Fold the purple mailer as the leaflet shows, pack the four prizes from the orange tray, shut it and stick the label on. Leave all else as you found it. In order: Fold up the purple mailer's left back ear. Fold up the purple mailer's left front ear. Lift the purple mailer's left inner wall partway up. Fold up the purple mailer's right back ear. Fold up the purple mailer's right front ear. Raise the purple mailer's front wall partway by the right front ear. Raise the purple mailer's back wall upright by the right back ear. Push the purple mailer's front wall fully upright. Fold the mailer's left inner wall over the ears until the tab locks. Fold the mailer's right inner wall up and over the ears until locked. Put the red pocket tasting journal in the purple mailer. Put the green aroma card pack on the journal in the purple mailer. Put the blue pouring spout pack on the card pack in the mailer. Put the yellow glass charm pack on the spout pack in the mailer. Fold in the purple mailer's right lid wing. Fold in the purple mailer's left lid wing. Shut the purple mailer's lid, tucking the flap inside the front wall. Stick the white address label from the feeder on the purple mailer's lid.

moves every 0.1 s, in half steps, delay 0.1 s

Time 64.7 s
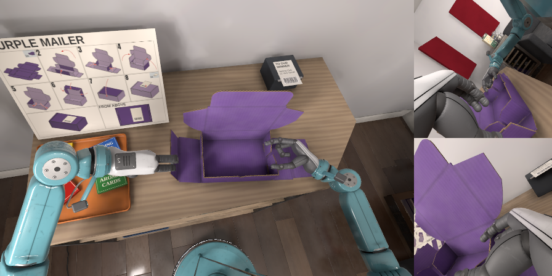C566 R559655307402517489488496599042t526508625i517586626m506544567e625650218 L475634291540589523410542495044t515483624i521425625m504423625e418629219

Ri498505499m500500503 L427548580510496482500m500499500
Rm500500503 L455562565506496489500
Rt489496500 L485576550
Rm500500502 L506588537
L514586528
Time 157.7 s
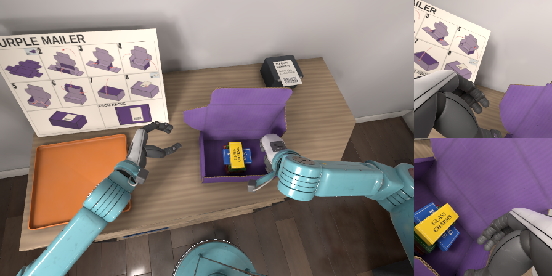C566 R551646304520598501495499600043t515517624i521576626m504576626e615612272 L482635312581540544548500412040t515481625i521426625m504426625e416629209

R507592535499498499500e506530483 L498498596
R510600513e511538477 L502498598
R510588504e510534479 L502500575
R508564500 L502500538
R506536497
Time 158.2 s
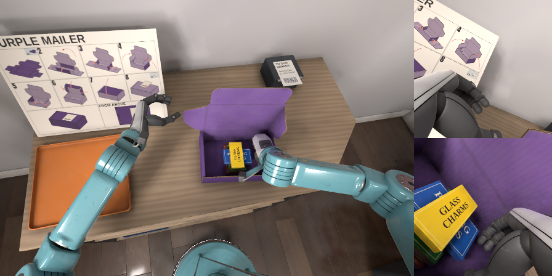C566 R553667311521598501495500600043t515518624i520575625m504576626e615618270 L481635334581534548551499414040t515481625i521426625m504426625e424633224

hold
R506526494i501502501
Ri502502501
Rt501500501
hold
Ri502503501
Rt500499501 L501502504
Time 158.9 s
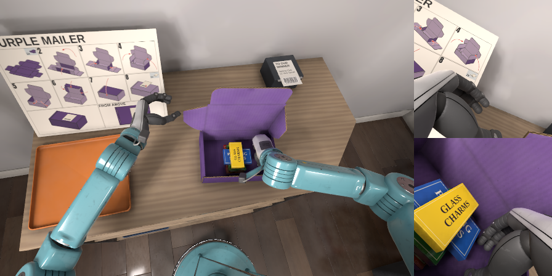C566 R553667311520598503495498600042t515519624i520575625m504576626e616619269 L481634334581534548552500414040t515481625i521426625m504426625e425633226

Ri502503501 L500502506
hold
Ri503503501
hold
Rt500498500
Ri502504500 L504502501
L516500496
R503528494i502505501 L527500487500498500500
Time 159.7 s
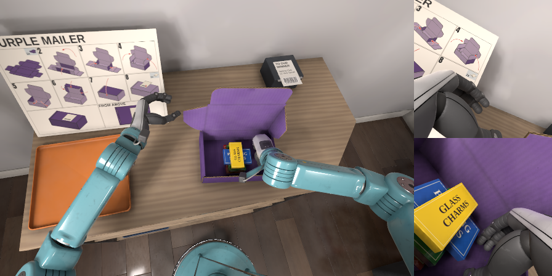C566 R553667312520598503496498600042t516518625i521574625m504576626e616619269 L481634334581534548552500414040t515481625i521426625m504426625e425633226

L524502479500496500500
L515502473500494500500
L517502466500492500500
L524500462500490500500
Ri501502501 L534500463500488500500t501503500
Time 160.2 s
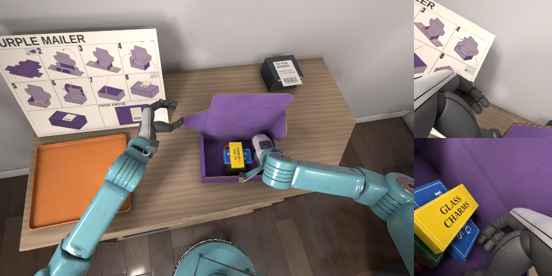C566 R552667312520598503495498600044t515517624i522577625m504576626e616619269 L486634328578534552555500417037t514478624i521426625m504426625e430639221

L541500467
L552500481500514500500t502504500e500498506
Ri501501501 L561502498500540500500i500501500
L562502511499554501500
L559502514497558500500t501500501i500503500m500502500
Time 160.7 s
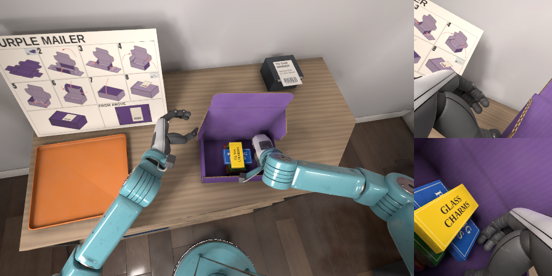C566 R552667312520598504495497600044t514518624i522577626m504576626e616619269 L497634321582534545548501412038t515479624i521426625m504426625e431641220

Ri501501500 L552502515499552499500t501498500m500501500
Rt502499500 L544500518499542499500t501488498i500507498m500504499
L533502518500524500500t502479495i500513497m500507498
Ri500499500 L527502515t502476493i499515496m501509498
L526504511t501487496i499508498m500504499
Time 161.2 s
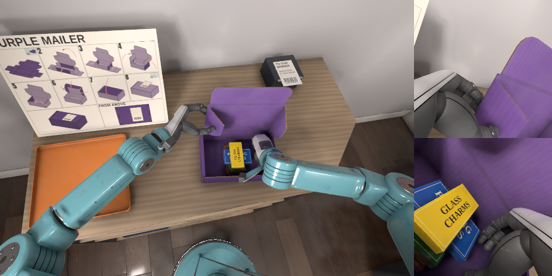C566 R552667312520598503495498600044t514517624i522577625m504576626e616619269 L510634323594534509510500400024t515471623i521433624m504430624e422620238

Rt502500501 L521502513t501490497i499510498m500505500
L516502513t501493499i500509498m500504500
Rt503500501 L514502514t501493499i500509498m500505500
Ri501498501 L511502511t502491497i500509497m500505499
Lt502489496i500511497m500505499
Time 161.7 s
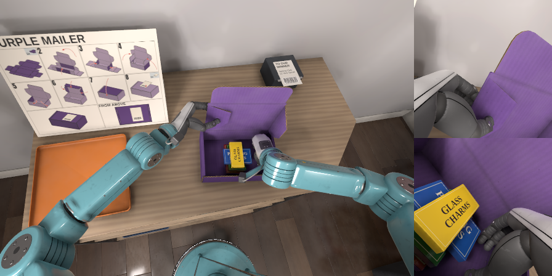C566 R553667312520598503495498600044t514518625i521577625m504576626e616619269 L514634326594534509509500400004t515459620i520441623m504438623e426622241

Lt502488496i500512496m500504499
Lt502487495i500514495m500505499
Ri501497500 Lt502485494i499515494m500505498
Rt503500500 Lt502483493i499516494m500506498
Ri502497500 Lt502482493i499516494m501506498
Lt503481492i500517493
Lt502482492m501506497
Rt503500500 Lt502485495i500514495m500505498
Ri502496500 L506502497t501494498i499506498m500502499
L500502494t500501500i499500500m500499500
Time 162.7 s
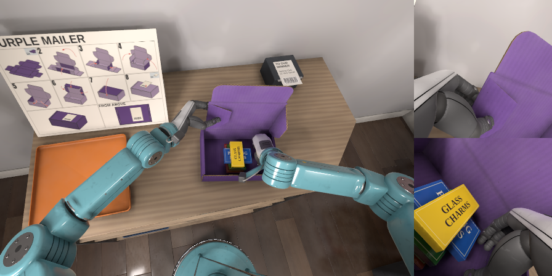C566 R553667312520598503495498600044t515517624i521577626m504576626e616619269 L514634326593534509510500400001t515459621i521442624m505442624e426622241

Rt503501500i501496499 L493502493i499499500m500499500
R503524491t503499500i501498499m500502499 L483502494t500502500i500498500m500498500
R497488489t503497500i501500499m500503499 L472502495t500502500i500498500m500498500
R491438486i501499500m500502500 L467502493t500504500i500496500m500496500
R486394486499498501500t499496500i500502500m500503500e493458524 L455500492t500514501i500488500m500489500
